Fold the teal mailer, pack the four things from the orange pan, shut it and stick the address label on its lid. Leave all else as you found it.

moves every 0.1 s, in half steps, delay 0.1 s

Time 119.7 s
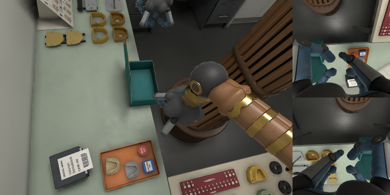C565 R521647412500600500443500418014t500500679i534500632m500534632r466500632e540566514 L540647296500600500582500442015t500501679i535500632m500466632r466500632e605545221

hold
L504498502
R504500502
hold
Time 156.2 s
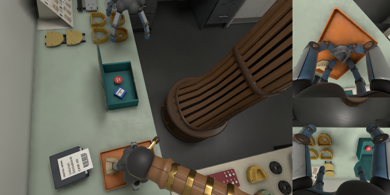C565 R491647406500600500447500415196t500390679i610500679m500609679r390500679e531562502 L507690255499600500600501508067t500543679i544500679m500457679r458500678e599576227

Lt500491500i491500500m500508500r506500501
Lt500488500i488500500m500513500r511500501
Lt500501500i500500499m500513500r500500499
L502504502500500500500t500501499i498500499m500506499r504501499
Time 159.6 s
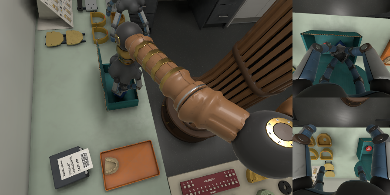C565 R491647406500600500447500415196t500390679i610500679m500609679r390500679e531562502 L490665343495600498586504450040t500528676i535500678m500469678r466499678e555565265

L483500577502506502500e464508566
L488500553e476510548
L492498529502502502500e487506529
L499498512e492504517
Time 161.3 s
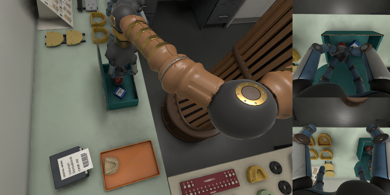C565 R491647406500600500447500415196t500392679i608500679m500607679r392500679e531562502 L486666356494600498585504447040t500528676i535500678m500469678r465499678e550566276

Rt500512500i488500500m500488500r511500500 L500536498
Rt500509500i488500500m500489500r510500499 L498552496
Rt500505500i488500500m500489500r510500500 L498556496
Rt500504500i488500500m500489500r511500500 L500546498e500528514
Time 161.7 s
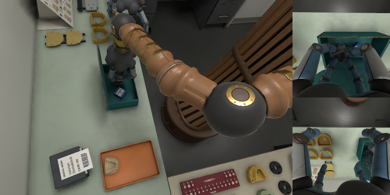C565 R491647406500600500447500415166t500406679i591500679m500592679r407500679e531562502 L485677356494600498585504447040t500528676i535500678m500469678r465499678e550573278

Rt500506500i488500500m500489500r511500500 L500532500e498518514
Rt500507500i488500500m500489500r511500500 L502520500
Rt500508500i488500500m500489500r511500500 L504512498
Rt500509500i488500500m500488500r511500500
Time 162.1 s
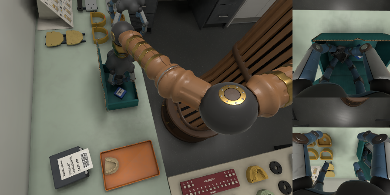C565 R491647406500600500447500415144t500414679i576500679m500578679r421500679e531562502 L485682356494600498585504447040t500528676i535500678m500469678r465499678e550575279

Rt500509500i488500500m500488500r511500500 L502508496
Rt500509500i488500500m500488500r512500500
Rt500509500i488500500m500488500r512500500
Rt500509500i488500500m500488500r512500500
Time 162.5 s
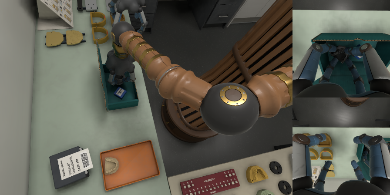C565 R491647406500600500447500415117t500426679i561500679m500563679r435500679e531562502 L485682356494600499585504447040t500528675i535500678m500469678r465499678e550576279

Rt500511500i488500500m500488500r512500500
R500498496t500512500i488500500m500487500r513500500
Rt500512500i488500500m500487500r513500500
Rt500512500i488500500m500487500r513500500
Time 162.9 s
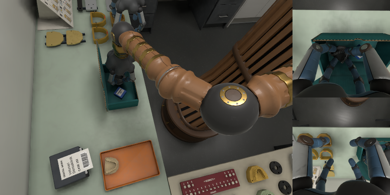C565 R491647406500600500447500415087t500441679i547500679m500548679r451500679e531562501 L485682356494600499585504447040t500528675i535500678m500469678r465499678e550576279

Rt500512500i488500500m500487500r513500500
Rt500512500i488500500m500487500r513500500
Rt500512500i487500500m500487500r513500500
Rt500513500i489500500m500492500r513500500
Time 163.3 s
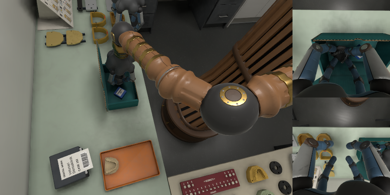C565 R491647406500600500447500415056t500457679i532500679m500532680r466500680e531562502 L485682356494600499585504447040t500528675i535500678m500469678r465499678e550576279

Rt500513499i494500499m500493499r507500499 Lt500481490i464500479m500534479r535501480
Rt500513500i496500499r505500499 Lt500492495i477500487m500521487r523501488
Rt500503499i493500497m500492497r508500497 Lt500509501i498500497m500498497r501501497
Rt500499500i499500500m500499500r501500500 Lt500518503i511500500m500485500r489501500
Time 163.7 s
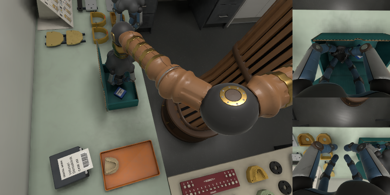C565 R491647406500600500447500415033t500472679i524500678m500524678r476500678e531562502 L485682356494600499585504447042t500530675i535500677m500469677r465499678e550576279

Rt500504500 Lt500518504i513500502m500483502r487501501
Rt500511496i489500494m500489494r511500494 Li515500503r487501502
Rt500501500i501500500m500501500r499500500 Lt500503500i506500501m500495501r495500501
Rt500498501i503500501m500502501r498500501 Li501500500r500500501
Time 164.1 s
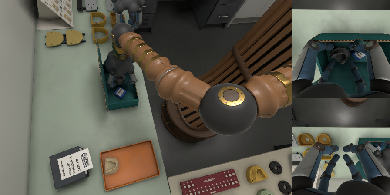C565 R491647406500600500447500415022t500477677i518500675m500518675r482500676e531562502 L485683356494600498585504447075t500548679i548500679m500453679r452500678e550576279

Rt500505498i495500497m500494497r506500497 Lt500499500
Rt500501501i503500502m500503502r497500502 Lr501500500
R502498498t500503498i496500498m500495498r505500498
Rt500497502i506500503m500506503r493500503
Rr495500502 Li499500500
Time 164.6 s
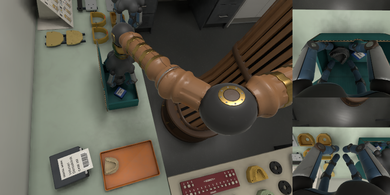C565 R491647406500600500447500415022t500478677i520500676m500519676r481500677e531562502 L485683356494600498585504447074t500547679i548500679m500453679r453500679e550576279

L504494498
L504478500
L504458500
L508434499e497466490
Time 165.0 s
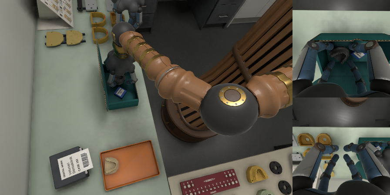C565 R491647406500600500447500415029t500475679i524500678m500524679r476500679e531562502 L485680356494600498585504447074t500547679i547500679m500453679r453500679e550574278

L513424491e500454480
L520432464500496498500
L530452435500494498500
L532476413502492498500e539486428
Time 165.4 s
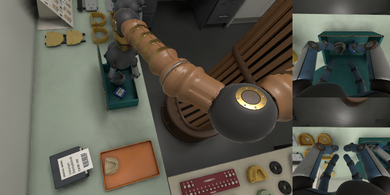C565 R491647406500600500447500415029t500475679i524500678m500524679r475500679e531562502 L489666351494600498586504449074t500547679i547500679m500453679r453500679e553565268

L534494403502490498500e545492427
L534500401500488498500e549496429
L534500401500488498500e550498433
L532498403500490498500e552498438
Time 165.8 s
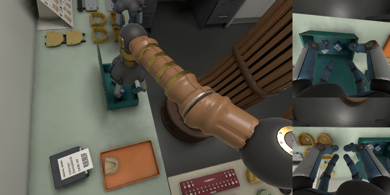C565 R491647406500600500447500415029t500475679i524500678m500524679r475500679e531562502 L496664330494600499589505456074t500547679i547500679m500453679r453500679e565563251

L532498403500490498500e553498442
L530500401500488498500e555494444
L526502400500488498500e552498452
L514502401500486498500e547500459
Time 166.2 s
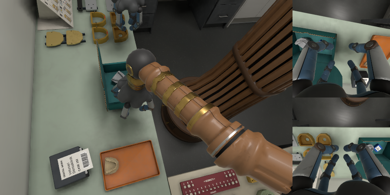C565 R491647406500600500447500415029t500475679i524500678m500524679r475500679e531562502 L502664308495600499593504463074t500547679i547500679m500453679r453500679e578561238

L498502401500482498500e538504470
L481504403500478496500e526506481
L467506405500478498500e513508491
L459508408500478498500e502514500
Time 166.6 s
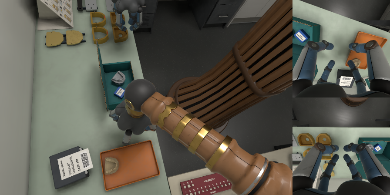C565 R491647406500600500447500415029t500475679i524500678m500524679r475500679e531562502 L500665286497600499597502477074t500547679i547500679m500453679r453500679e586562232

L456506412500476498500e489514509
L454506412500476498500e486514512
L456506414500476500500e480514516
L461506423498478500500
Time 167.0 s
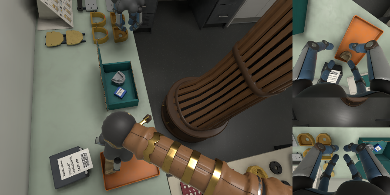C565 R491647406500600500447500415029t500475679i524500678m500524679r475500679e531562502 L490667266500600500600500495074t500547679i547500679m500453679r453500679e584564233

L467504436498482500500
L477502455498488502500
L489500476498492502500
L497498492
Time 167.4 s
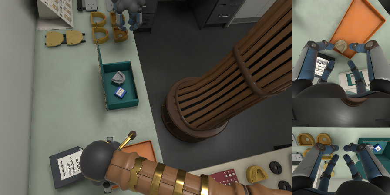C565 R491647406500600500447500415029t500475679i524500678m500524679r475500679e531562502 L483668253500600500600500507074t500547679i547500679m500453679r453500679e582567236

hold
hold
hold
hold
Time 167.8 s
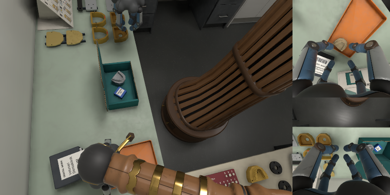C565 R491647406500600500447500415029t500475679i524500678m500524679r475500679e531562502 L483668253500600500600500508074t500547679i547500679m500453679r453500679e582566236

L502498504
hold
L502498504
hold
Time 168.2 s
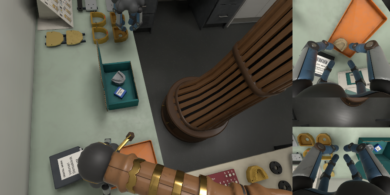C565 R491647406500600500447500415029t500475679i524500678m500524679r475500679e531562502 L483668253500600500600500508074t500547679i547500679m500453679r453500679e582566236

hold
L514510500501504488500t500499500m500501500r501500500
L527522497501508474500t500497499i497500499m500504499r504500499
L536536498502512464500t500490496i485500495m500515495r515500495
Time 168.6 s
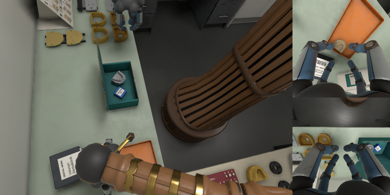C565 R491647406500600500447500415029t500475679i524500678m500524679r475500679e531562502 L487672253513599500599487504069t500544678i545500678m500456678r456500678e578568239

L542544499501514458500t500499500i498500500m500502500r502500500
L532544500500510470500t500493498i490500497m500510497r510500497e448534564
L518540502500504486500t500503503i506500503m500494503r494500503e469526545
L516526502498502496500t500503502i505500502m500495502
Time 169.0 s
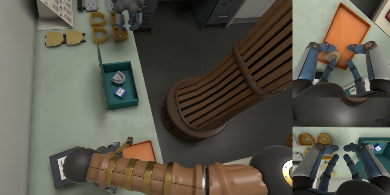C565 R491647406500600500447500415029t500475679i524500678m500524679r475500679e531562502 L493682253531595500595469498061t500541678i540500677m500461678r461500678e570575249

L521514507
L525502507
L527500507r499500500
L527498509
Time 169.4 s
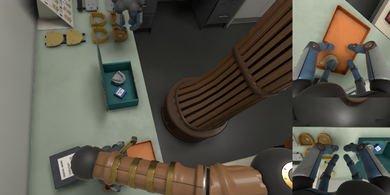C565 R491647406500600500447500415029t500475679i524500678m500524679r475500679e531562502 L497683254531595499595469498067t500543679i543500679m500457679r456500679e573575246

L527498509
L525496507
L521492507
L505476505502500504500
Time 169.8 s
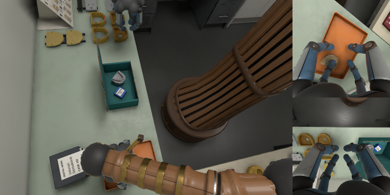C565 R491647406500600500447500415029t500475679i524500678m500524679r475500679e531562502 L502682256531595499595469497068t500544679i543500679m500456679r456500679e577574241

L486462500501500512500e507480489
L460466497501500528500e518480480
L444480499503500541500e531492474
L452490500502500536500e527500479
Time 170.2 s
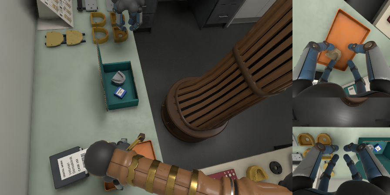C565 R491647406500600500447500415029t500475679i524500678m500524679r475500679e531562502 L494676256512599500599488497068t500544679i543500679m500456679r456500679e583570236

L470492500501500524500e513502490
L486494502500500514500
hold
hold
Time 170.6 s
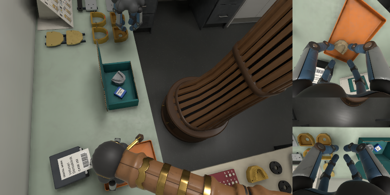C565 R491647406500600500447500415029t500475679i524500678m500524679r475500679e531562502 L489675256500600500600500497068t500544679i543500679m500456679r456500679e586569233

L502498500
L502500500
L504512498500496500500
L504526498500494500500
L504540498500494500500
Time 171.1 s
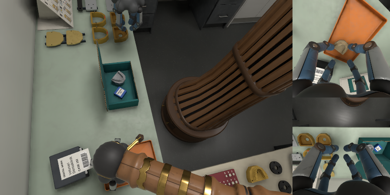C565 R491647406500600500447500415029t500475679i524500678m500524679r475500679e531562502 L489677255500600500600500499068t500544679i543500679m500456679r456500679e586572234

L506548499
L504542500500498500500e492526515
L504532502e488518515
L502522500
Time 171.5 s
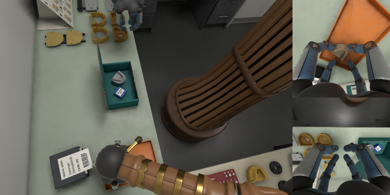C565 R491647406500600500447500415029t500475679i524500678m500524679r475500679e531562502 L489687255501600500600499502068t500544679i543500679m500456679r456500679e585577236

L502516500
hold
hold
L502502500500500500500m499498501
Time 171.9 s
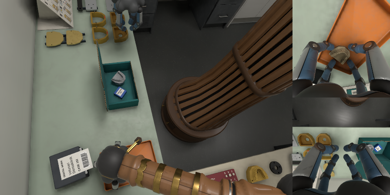C565 R491647406500600500447500415029t500475679i524500678m500524679r475500679e531562502 L489690255500600500600500502066t500544679i544500679m501458678r456500679e585578236

hold
Lt500497500i498500501m499501501r503500500
Lt500491500i492500500m499507500r508500500
Lt500487500i488500500m499512500r512500500
Lt500487500i501500500m500513500r505500500
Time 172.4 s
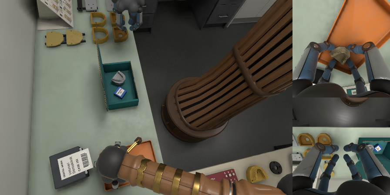C565 R491647406500600500447500415029t500475679i524500678m500524679r475500679e531562502 L489690255500600500600500502054t500536680i541500680m500463679r460500680e585578236

L504504502t500498499i497500499m500502500r503500499
Lt500489494i481501492m500516492r518500492
Lt500478488i466500484m500531483r532500484
Lt500471483i458500476m500540475r542500476
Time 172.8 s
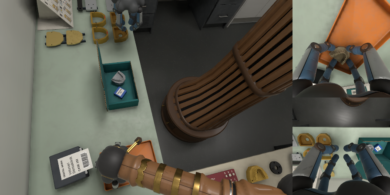C565 R491647406500600500447500415029t500475679i524500678m500524679r475500679e531562502 L489690255500600500600500502049t500534678i538500678m500465679r462500679e585578236

Lt500472484i459499477r541500477
Li460499478
Lt500473485
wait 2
L502488502
L502470502
L504452500t500482490i464497480m500532481r535497480
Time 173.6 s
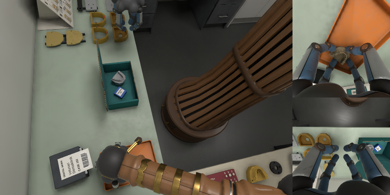C565 R491647406500600500447500415029t500475679i524500678m500524679r475500679e531562502 L489688255500600500600500502038t500527675i535503678m500469677r466503678e585577236

L502430500t500481489i463497479m500534479r536497479e501462490
L507412511500502500500e501450488
L513408526500508500500e501446488
L524430555500516500500
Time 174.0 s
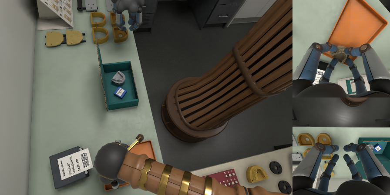C565 R491647406500600500447500415029t500475679i524500678m500524679r475500679e531562502 L490672257499600500600501500038t500526675i535503678m500469677r466503678e588566231

L532460582500524502500
L537482599500528502500e494490503
L540492601498528502500e487494509
L538496601498528502500e482496512
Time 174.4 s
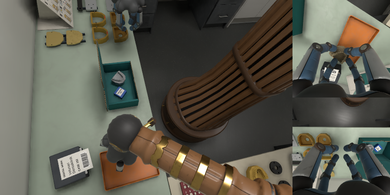C565 R491647406500600500447500415029t500475679i524500678m500524679r475500679e531562502 L497664274497600499598502482038t500526675i535502678m500468678r466502678e588562230

L534498603500528502500e476502517
L524498604500526500500e462506528
L512500606500522500500e451508538
L493500606500518500500e440506549
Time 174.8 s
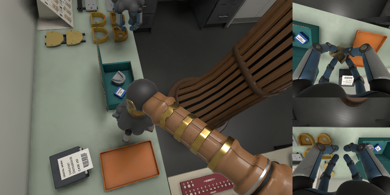C565 R491647406500600500447500415029t500475679i524500678m500524679r475500679e531562502 L503664297496600498593503462039t500526675i535501678m500468678r466502678e581561236

L480502604502516500500e435512559
L470502601502514500500e436516563
L466502599500510502500e435516571
L469502591500510502500e441514570
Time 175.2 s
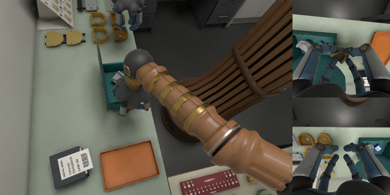C565 R491647406500600500447500415029t500475679i524500678m500524679r475500679e531562502 L497665320495600499588504452039t500526675i535501678m500468678r466502678e567564249

L472500579500508502500e450512565
L481500556502506502500e466510546
L490498533502504502500e481506528
L499498512e490508515
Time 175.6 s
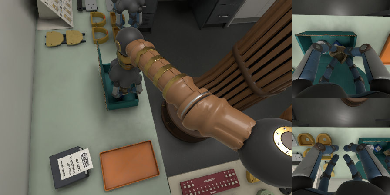C565 R491647406500600500447500415029t500475679i524500678m500524679r475500679e531562502 L491666336495600499585504447039t500526675i535501678m500467678r466502678e559565259

L502498502
hold
hold
L502498498
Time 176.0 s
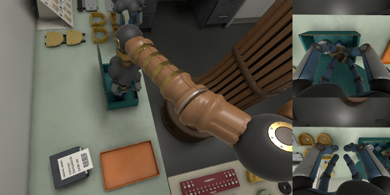C565 R491647406500600500447500415029t500475679i524500678m500524679r475500679e531562502 L491666337494600499585505447039t500526675i535501678m500467678r466502678e559565259

hold
L502498496
hold
L504498497
hold
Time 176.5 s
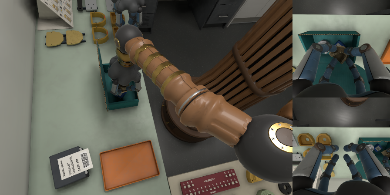C565 R491647406500600500447500415029t500475679i524500678m500524679r475500679e531562502 L491666336494600499585505447039t500526675i535501678m500467678r466502678e559565259

L502498498
hold
L502506500
L500520500
L498538498
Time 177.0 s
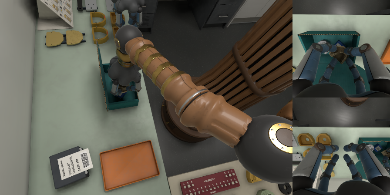C565 R491647406500600500447500415029t500475679i524500678m500524679r475500679e531562502 L491667336494600499585505447040t500526675i535501678m500467679r466502678e559567260

L496554498
L496556500e494532519
L498548500
L500534498
